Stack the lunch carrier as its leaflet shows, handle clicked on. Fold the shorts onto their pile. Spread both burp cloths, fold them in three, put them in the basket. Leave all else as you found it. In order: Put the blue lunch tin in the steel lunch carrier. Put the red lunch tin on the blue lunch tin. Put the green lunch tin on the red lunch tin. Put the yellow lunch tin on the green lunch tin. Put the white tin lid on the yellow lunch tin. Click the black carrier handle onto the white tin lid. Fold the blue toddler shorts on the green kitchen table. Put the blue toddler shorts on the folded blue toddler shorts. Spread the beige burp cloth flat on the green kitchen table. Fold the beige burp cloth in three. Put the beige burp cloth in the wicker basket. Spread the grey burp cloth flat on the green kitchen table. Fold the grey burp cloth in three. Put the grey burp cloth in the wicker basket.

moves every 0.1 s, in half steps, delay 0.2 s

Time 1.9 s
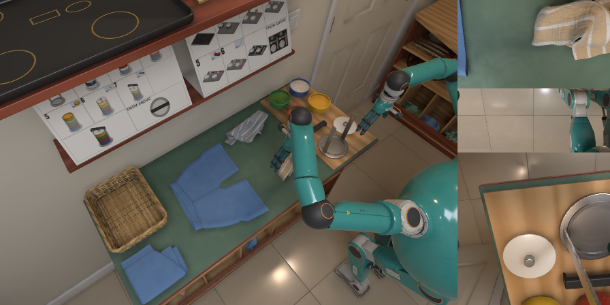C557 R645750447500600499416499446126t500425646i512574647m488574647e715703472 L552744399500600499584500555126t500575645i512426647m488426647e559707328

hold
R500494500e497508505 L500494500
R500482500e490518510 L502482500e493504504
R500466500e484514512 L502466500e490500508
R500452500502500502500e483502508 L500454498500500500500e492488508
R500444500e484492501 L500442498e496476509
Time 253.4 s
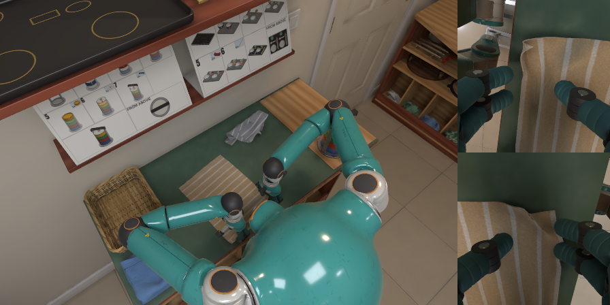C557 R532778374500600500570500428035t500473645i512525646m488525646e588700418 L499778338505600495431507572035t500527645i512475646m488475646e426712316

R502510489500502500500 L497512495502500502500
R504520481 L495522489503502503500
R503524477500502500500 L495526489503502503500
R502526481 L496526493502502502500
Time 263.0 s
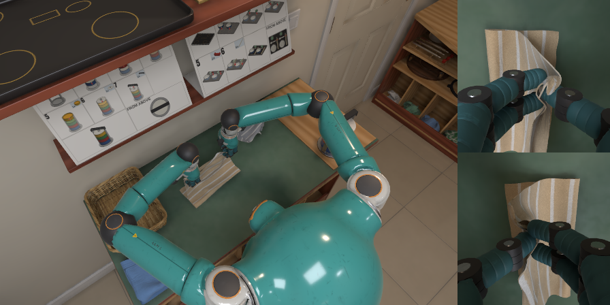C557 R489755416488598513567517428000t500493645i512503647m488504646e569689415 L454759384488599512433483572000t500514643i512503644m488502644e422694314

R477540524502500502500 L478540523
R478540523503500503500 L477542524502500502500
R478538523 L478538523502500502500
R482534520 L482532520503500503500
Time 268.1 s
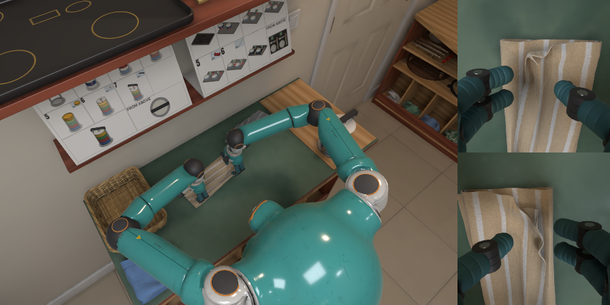C557 R496774409490599510567514428034t500474646i512525646m488525646e572698416 L459774378491599511432486572034t500526645i512475647m488475647e422702312

hold
R495510495497500497500t500498500i500502500m500502500 L507510503495500497500t500502500i500498500m500498500
R490520490492498493500 L513522505492500493500
R488528490492498492500 L516528507492498492500
R486526493492498492500 L516526507492498492500
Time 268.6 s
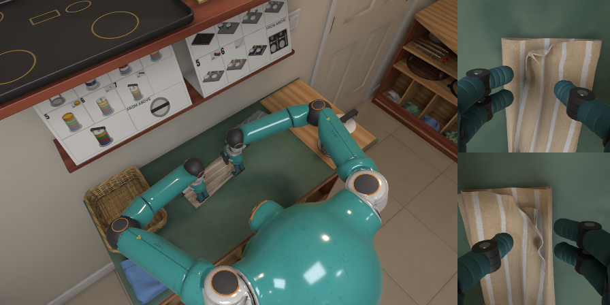C557 R495776409492599508568512428036t500473646i512526646m488526646e570700416 L461776378492599508432488573036t500527645i512474647m488474647e423703314

R491526496495498495500 L511526504495498495500
R495528497497500497500 L505528503498500498500
R498530498e491510496 L502530502
R498526500500500500500 L500528502
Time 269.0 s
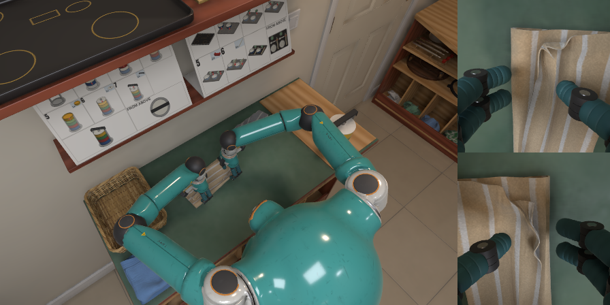C557 R493782407497600503569505428038t500472646i512527646m488527646e565704414 L463782379497600504431495572038t500528645i512473647m488473647e426707316

R498516500 L500518500
hold
hold
hold
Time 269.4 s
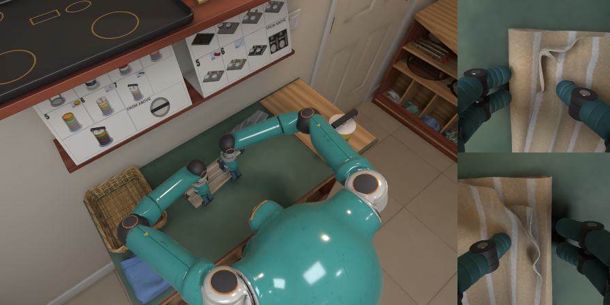C557 R492786407497600503569504428038t500472646i512527646m488527646e564705413 L464786380497600503431495572038t500528645i512473647m488473647e426710317

Rt500504500i500496500m500496500 Lt500496500i500504500m500505500
Rt500505500m500495500 Lt500495500i500505500
Rt500505500i500495500 Lt500495500i500505500m500505500
Rt500505500i500496500m500495500 Lt500495500i500505500m500506500
Rt500505500i500496500m500495500 Lt500495500i500505500m500505500
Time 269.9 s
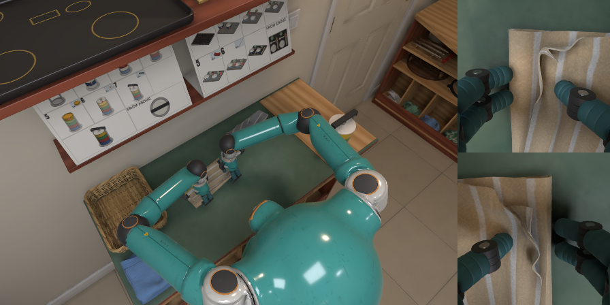C557 R492786407497600503569504428032t500475646i512524646m488524646e564705413 L464786379497600503431495572031t500525645i512476647m488477647e426710317

Rt500505500i500496500m500495500 Lt500495500i500505500m500505500
Rt500505500i500496500m500495500 Lt500495500i500505500m500506500
Rt500505500i500496500m500495500 Lt500495500i500505500m500506500
Rt500505500i500496500m500495500 Lt500495500i500505500m500506500
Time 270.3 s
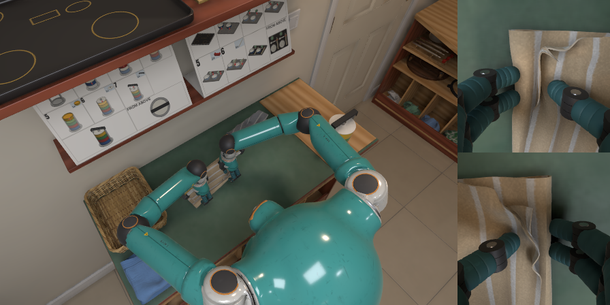C557 R492786407497600503569504428021t500481646i512520646m488519646e564705413 L464786379497600503431495572020t500519645i512482647m488482647e426710317

Rt500505500i500496500m500495500 Lt500495500i500505500m500506500
Rt500505500i500496500m500495500 Lt500495500i500505500m500506500
Rt500505500i500495500m500495500 Lt500495500i500505500m500506500
Rt500505500m500495500 Lt500495500i500506500m500507500
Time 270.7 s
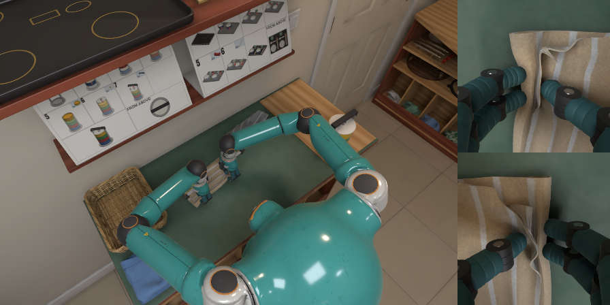C557 R492786407497600503569504428011t500487646i512515646m488513647e564705413 L464786379497600503431495572009t500514646i512487647m488488647e426709317

Rt500505500i500495500m500495500 Lt500494500i500506500m500507499
Rt500505500i500495500m500494500 Lt500494500i500507500m500508499
Rt500506500i500495500m500494500 Lt500493499i500507499m500508498
Rt500506499i500494499m500493499 Lt500498498i500509498m500504498
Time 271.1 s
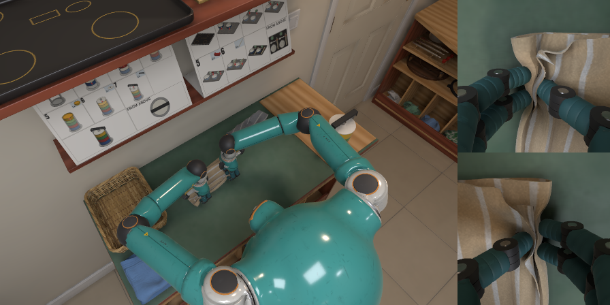C557 R492786407497600503569504428002t500491646i512511647m488509647e564705413 L464786379497600503431495572002t500510647i512490648m488492648e426709317

Rt500502499i500493499m500492499 Lt500490496i500508497m500510496
Ri500492499m500496498 Lt500479489i500516492m500519491
Rt500510496i500493497m500491496 Lt500469482i500523487m500526486
Rt500522489i500485492m500483491 Lt500468479i500525485m500528484
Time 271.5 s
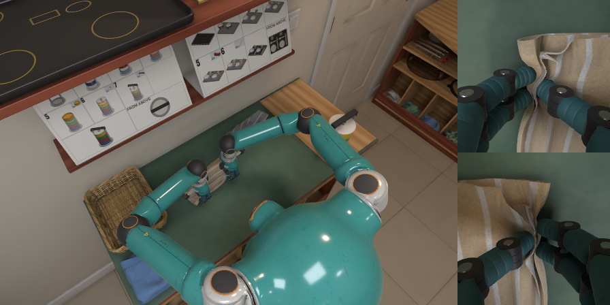C557 R492786407497600503569504428000t500491647i512510648m488507649e564705413 L464786379497600503431495572000t500509646i512495648m488493648e426709317

Rt500532480i500478487m500475486
Rt500534477i500474485m500472484
Rt500533478i500475486
hold
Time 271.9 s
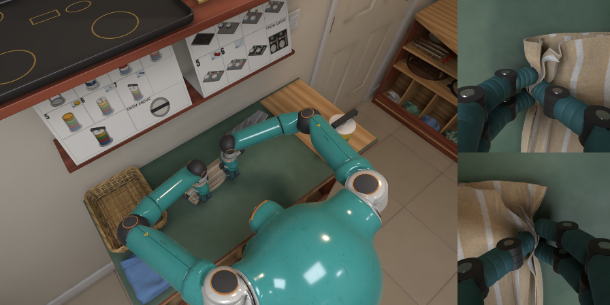C557 R492786407497600503569504428000t500494646i512508647m488507648e564705413 L464786379497600504431495572000t500506645i512496647m488495648e426709317

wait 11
R498490502 L496490501498498498500
R498478502498500498500 L495480503497498497500
R497470505497500497500 L495474503497500497500
R498472502497500497500 L497472503
R498474502497500497500 L498472502498500498500
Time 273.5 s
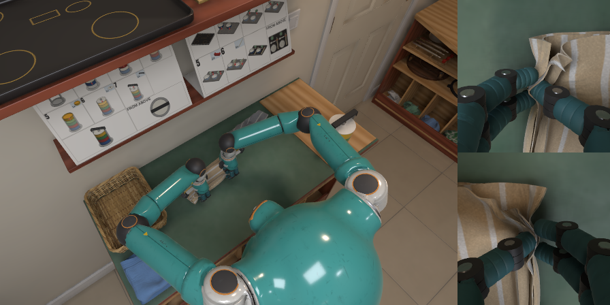C557 R492783407498600502569503428000t500494646i512508647m488507648e564703414 L463783380498600502430497572000t500506645i512496647m488495647e426708317

R499476504497500497500 L498474502495500497500
R498486502498500498500 L498486500
R500496500
hold
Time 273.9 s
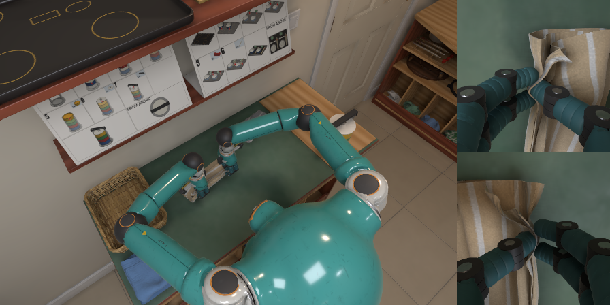C557 R491777408500600500569500428000t500494646i512508647m488507648e563701413 L463777381500600500431500572000t500506645i512496647m488495647e426705317

hold
R500496502 L500496500
R497482505 L495480503
R492466508 L492464508
R490456510 L490458510e498470502
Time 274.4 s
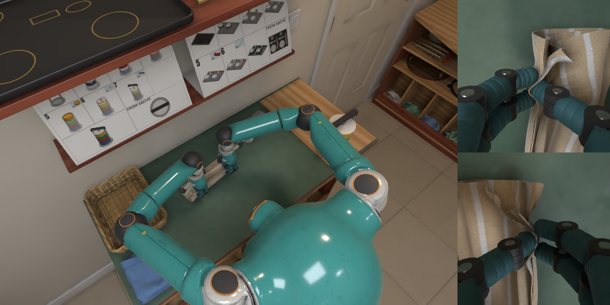C557 R491776408500600500569500428000t500494646i512508647m488507648e563700414 L463776380500600500431500572000t500506645i512496647m488495647e425704317

R492456510 L490458508
R492460510 L490458508
R492466510 L493466508
R495478505 L495478505
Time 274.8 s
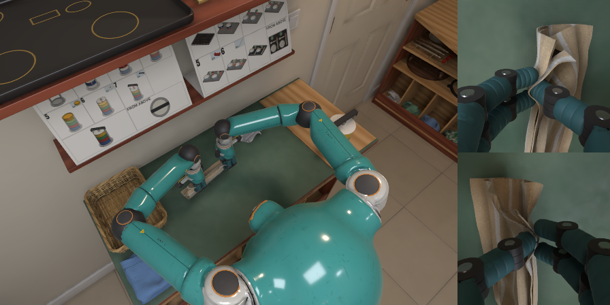C557 R489767410500600500569500428000t500494646i512508647m488507648e562695413 L460767383500600500431500572000t500506645i512496647m488495647e425698318

hold
hold
hold
hold
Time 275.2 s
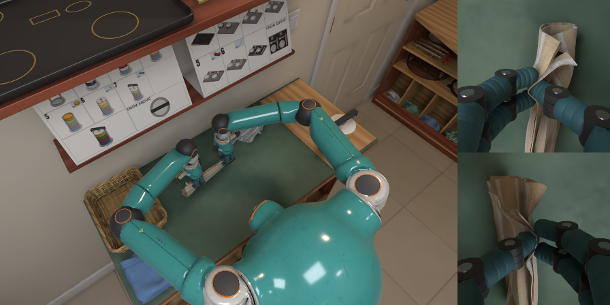C557 R488764411500600500569500428000t500494646i512508647m488507648e562694413 L460764384500600500431500572000t500506645i512496647m488495647e425697318

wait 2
R502474500 L502474498
R503446497e504464501 L502446498
R503428497 L502428498
R505432495 L503432493
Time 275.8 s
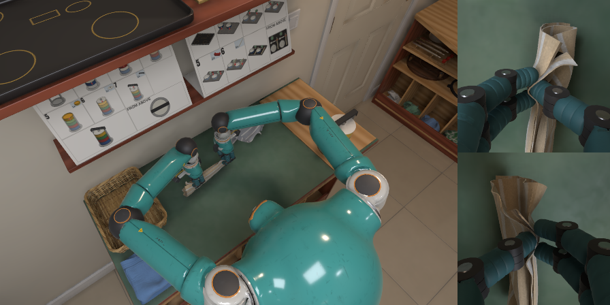C557 R488758411500600500569500428000t500494646i512508647m488507648e563690414 L460757384500600500431500572000t500506645i512496647m488495647e425694318

R503440497 L503440495
R502452500 L502452498
R502474500 L502474498
L500492500
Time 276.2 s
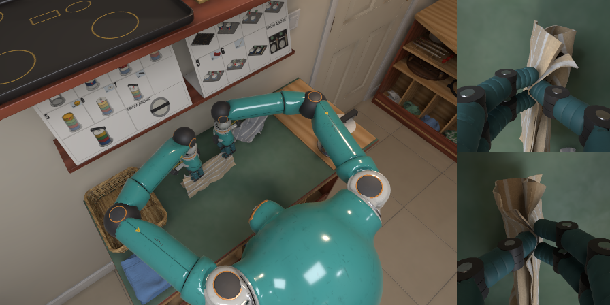C557 R489745410500600500569500428000t500494646i512508647m488507648e564684413 L460745383500600500431500572000t500506645i512496647m488495647e425687317

hold
hold
hold
B500501500
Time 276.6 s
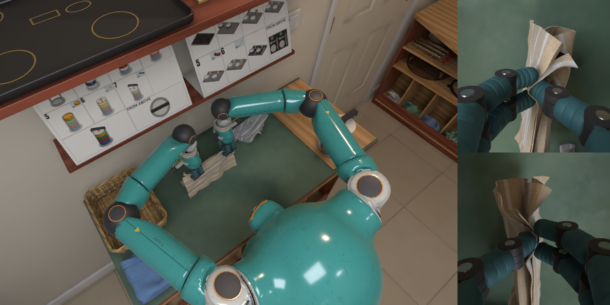C557 R489743410500600500569500428000t500494646i512508647m488507648e564683413 L461744383500600500431500572000t500506645i512496647m488495647e425687317

B500504500
B499508500
B499513500
B499518500
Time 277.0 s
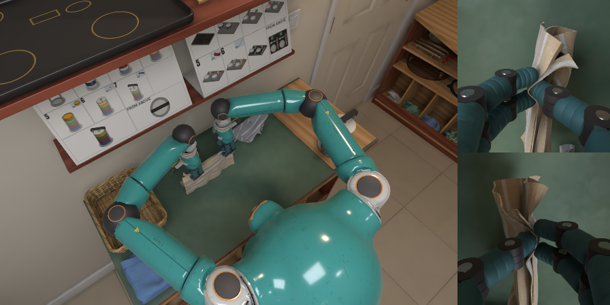C557 R488744409500600500569500428000t500494646i512508647m488507648e562683412 L459744382500600500431500572000t500506645i512496647m488495647e424687316

B498522500
B498525500
B498528500
B498530500
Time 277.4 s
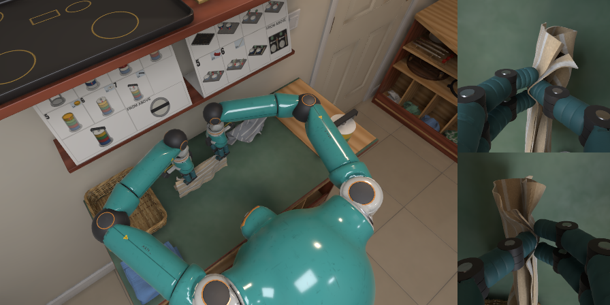C557 R481744404500600500569500428000t500494646i512508647m488507648e555683407 L452744376500600500431500572000t500506645i512496647m488495647e416687311

B498533500
B497535500
B497536500
B497537500
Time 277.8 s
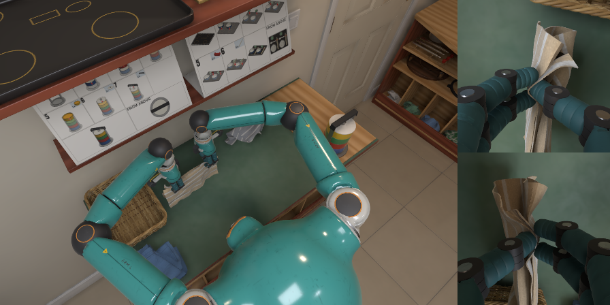C557 R469744395500600500569500428000t500494646i512508647m488507648e544683398 L441744368500600500431500572000t500506645i512496647m488495647e405687302

B497537500
B497537500
B498536500
B498535500
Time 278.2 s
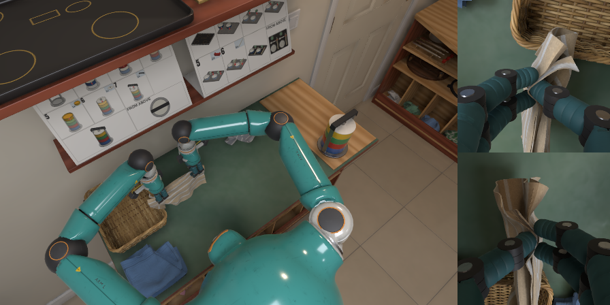C557 R456744385500600500569500428000t500494646i512508647m488507648e531683388 L428744357500600500431500572000t500506645i512496647m488495647e392687292

B498533500
B498531500
B498528500
B498525500
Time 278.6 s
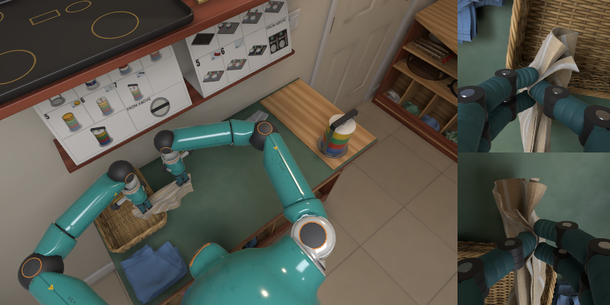C557 R444744376500600500569500428000t500494646i512508647m488507648e519683379 L416744348500600500431500572000t500506645i512496647m488495647e380687283

B498521500
B498517500
B499513500
B500509500
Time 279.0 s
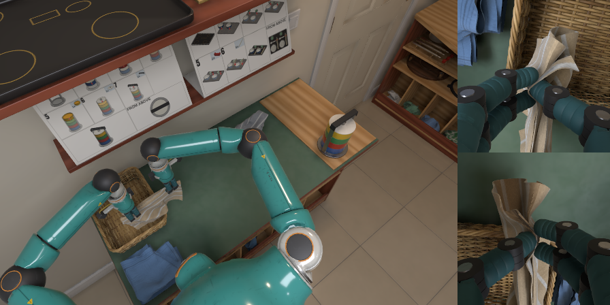C557 R437744370500600500569500428000t500494646i512508647m488507648e511683373 L408744342500600500431500572000t500506645i512496647m488495647e373687277

hold
hold
hold
hold
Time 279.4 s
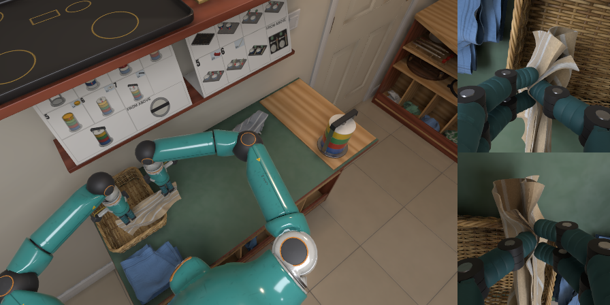C557 R435744369500600500569500428000t500494646i512508647m488507648e509683372 L406744341500600500431500572000t500506645i512496647m488495647e371687276

hold
hold
L500500500
hold
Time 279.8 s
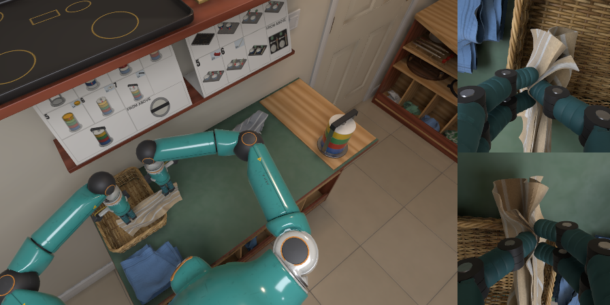C557 R435744369500600500569500428000t500494646i512508647m488507648e510683372 L406744341500600500431500572000t500506645i512496647m488495647e371687276

hold
hold
hold
R500500500
hold
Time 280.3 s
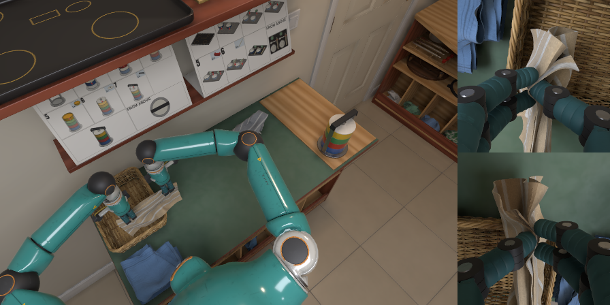C557 R435744369500600500569500428000t500494646i512508647m488507648e510683372 L407744341500600500431500572000t500506645i512496647m488495647e371687276

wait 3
R504500499502506500500 L497500505502506502500
R509500496502514502500 L494500511503514503500
R513500495503522503500 L494500518505522503500
R515500495505528503500 L493500522505528505500
R517500492505530503500 L493500524505530505500
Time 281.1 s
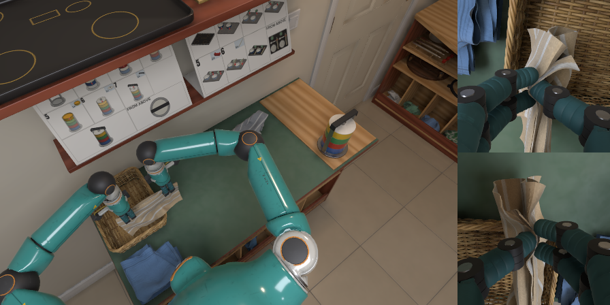C557 R436744368499600501564501423000t500494646i512508647m488507648e512683373 L406744343499600501436498577000t500506645i512496647m488495647e371687277

R516500490503530503500 L493500526506532507500
R514500491503530503500 L493500526506530507500
R514500489503532505500 L493500526506530507500
R514500489503532505500 L494498528506530507500i500523486
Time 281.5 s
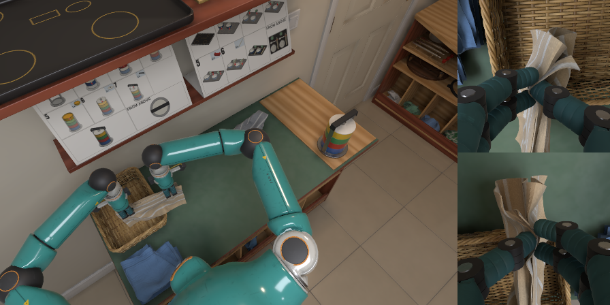C557 R440744366497600504545505411000t500494646i512508647m488507648e515682374 L404744349496600506456493589000t500505645i512496647m488495647e373687279

R512500489503530503500 L496498529506530507500
R510500490503530503500e508488500 L496500529506530509500
R510500488503530505500 L498500529506530509500
R510500488503532505500 L500498529504530509500
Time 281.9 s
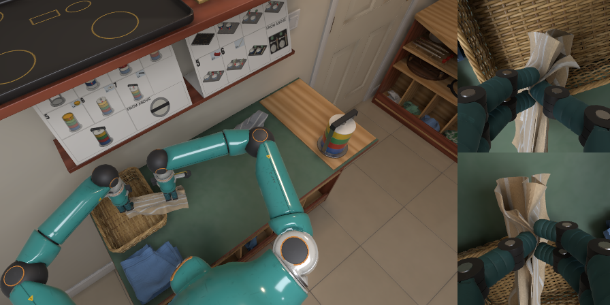C557 R442744364495600508523509403000t500494646i512508647m488507648e518681374 L404744355493599511477487597000t500505645i512497646m488495647e375687282

R508502488503532505500 L500500529505530511500
R506502489503530505500 L501502531505530511500
R504500489501530506500 L501502533504530509500
R504500491501530506500 L503500534502530510500
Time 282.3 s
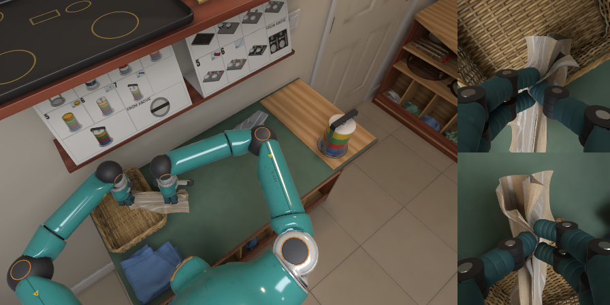C557 R443744361492599512499512401000t500494646i512508647m488507648e519680374 L404744361489598517502483599000t500505645i512497646m488495647e378687285

R504502491501530506500 L503500534503528512500
R502504491501530506500 L505502534505528513500
R500504492501530506500 L506504536503530514500
R498504490499530506500 L506502536503528514500
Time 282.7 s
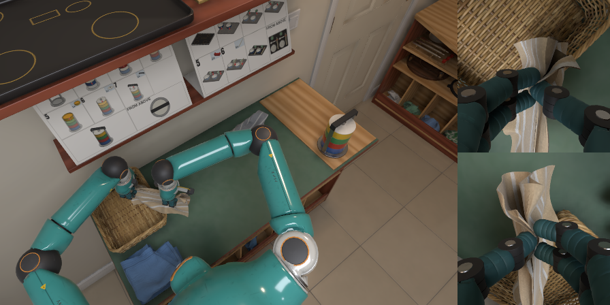C557 R444744359490598515476512404000t500494646i512508647m488507648e520680374 L406744369487597521525483595000t500505645i512497646m488495647e382687289

R498504492500530508500 L510502535503528514500
R496502493502530508500 L509502533503528514500
R496502491500530508500 L509502533503528514500
R494502491500530508500 L509502533501528514500
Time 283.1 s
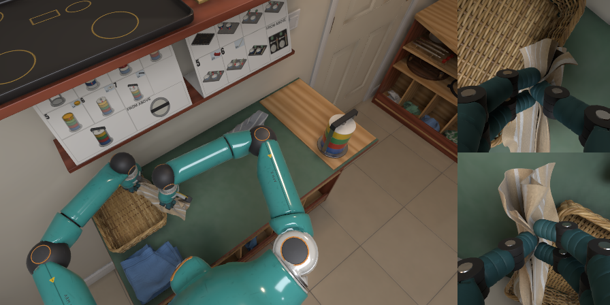C557 R443744358488598518454511412000t500494646i512508647m488507648e519681374 L408745376483595526547485587000t500505645i512497646m488495647e387687294

R494504491500530508500e489496498 L513502532501528514500
R492504493500530508500e489496496 L516502533503528514500
R490504494500530508500 L514502534503528516500
R487506499498528511500 L512504536501528516500
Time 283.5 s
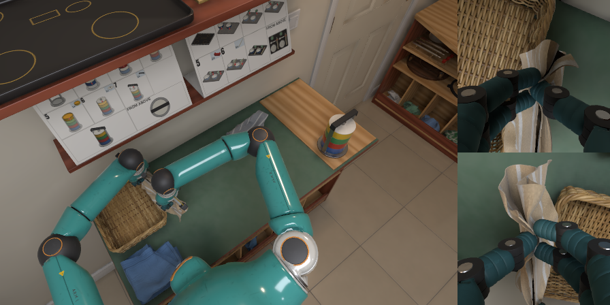C557 R441745358486597522434507425000t500494646i512508647m488507648e517681374 L411745382481593530566490574000t500505645i512498646m488495647e392687298

R484518503498526509500 L508518537501526516500
R479534517499518506500 L495534542505516513500
R473546526503508503500 L479546544508506508500
R466552522502502502500 L465552534507502505500
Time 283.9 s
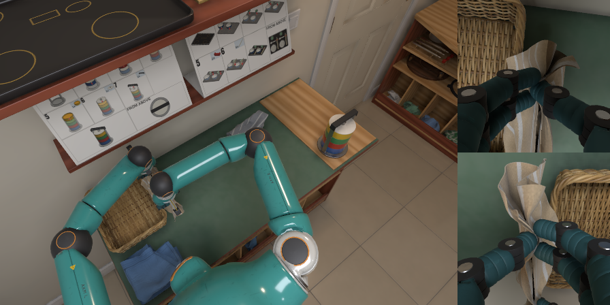C557 R437747359484596525420502440000t500494646i512508647m488507648e515684373 L414747390477591535580497559000t500505645i512498646m488495647e399689302

R459548511 L456548522507500503500
R450536488498498500500 L445536500
R446524469496498499500 L438522481
R453512465 L448512477500498500500
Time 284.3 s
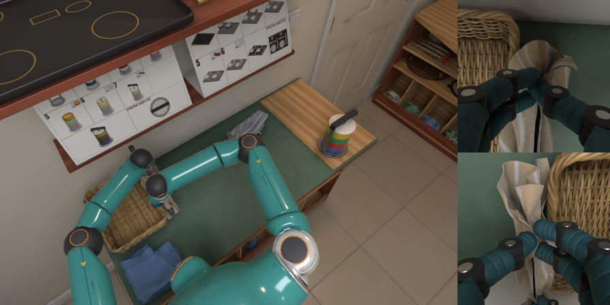C557 R430758364483595527418502442000t500494646i512508647m488507648e507691371 L407758395476589538582498558000t500505645i512497646m488495647e399695302

R469506472498498498500 L466506485
R486504483 L483502496
hold
L495500503
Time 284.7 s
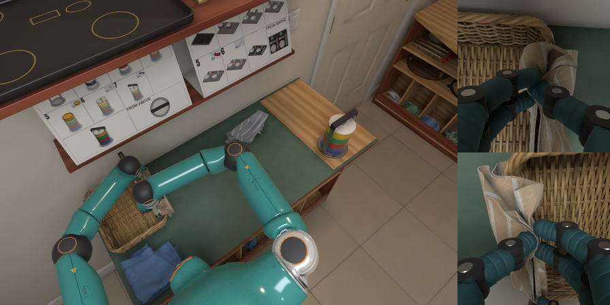C557 R421760360484595526419502442000t500494646i512508647m488507648e500692368 L398760391476589537582498558000t500505645i512497646m488495647e393696298

hold
hold
hold
R496504491498498498500 L493502497500500500500
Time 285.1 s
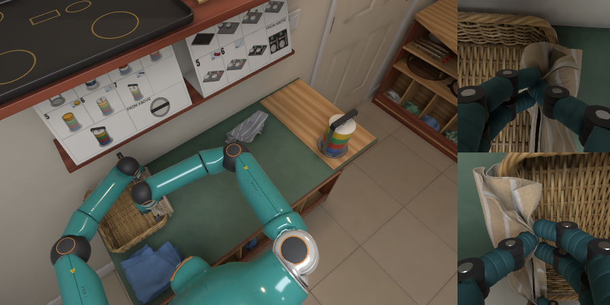C557 R421760360484595526419502442000t500494646i512508647m488507648e500692368 L398760391476589537582498558000t500505645i512497646m488495647e393696298

R487508488495498497500 L488506492500500498500
R479512486495500497500 L483512487497498497500
R475516487495500497500 L480516486495498495500
R474520485495498497500 L480518484495498495500
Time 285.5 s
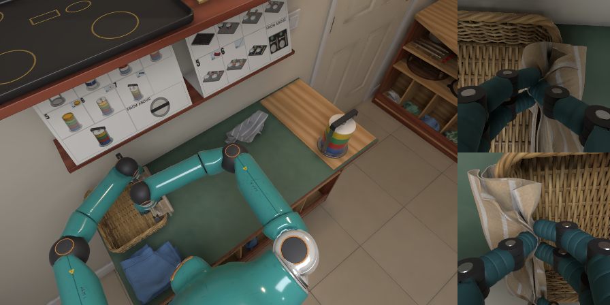C557 R419761359485596524419502442000t500494646i512508647m488507648e497694367 L396761389476590537582498557000t500505645i512497646m488495647e391696297

R476522485493498497500 L478522484495500495500
R478522484495500497500t500531479 L479522486495500495500
R476520485495500497500 L479522486493500497500
R476520485495500497500e473508481 L479522486493500497500
